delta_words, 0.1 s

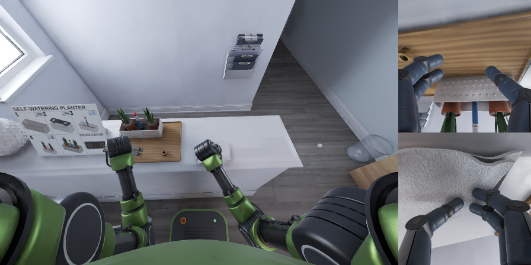R 38 751 361, -26 91 34, -96 -19 -21, 9, tips 0 -10 143, 12 19 147, -12 13 146. L -350 673 336, 7 94 33, -98 0 21, 60, tips 0 39 145, 12 -38 147, -12 -38 147. Base. Head 0 56. Camera 771, 0 83 56, 100 0 0

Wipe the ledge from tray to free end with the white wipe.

R right 72 down 6 away 2 tipright 1 open 3t500496501i500495500m500500500 L right 1 tipaway 0t500500500i500500500m500500500 B500500500 E500500
